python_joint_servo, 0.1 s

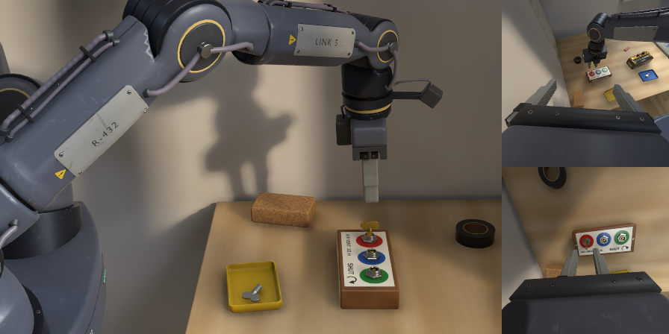R joints -34 67 -3 49 -15 71 48, 572 109 124, 6 4 -100, -18 -98 -5, 29. L joints 5 -31 1 118 11 48 132, 358 245 388, 72 -31 -63, -47 -88 -11, 110. Torso joints 472. Camera 357 -883 630, 4 91 -42, 100 -6 -5
right.servo_j([-0.588, 1.167, -0.049, 0.862, -0.262, 1.241, 0.835])
right.gripper.move(0.029)
left.servo_j([0.094, -0.547, 0.024, 2.062, 0.184, 0.834, 2.310])
left.gripper.move(0.110)
torso.move(0.472)

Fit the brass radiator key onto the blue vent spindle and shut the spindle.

right.servo_j([-0.584, 1.237, -0.044, 0.759, -0.263, 1.339, 0.793])
left.servo_j([0.093, -0.547, 0.023, 2.062, 0.184, 0.834, 2.309])
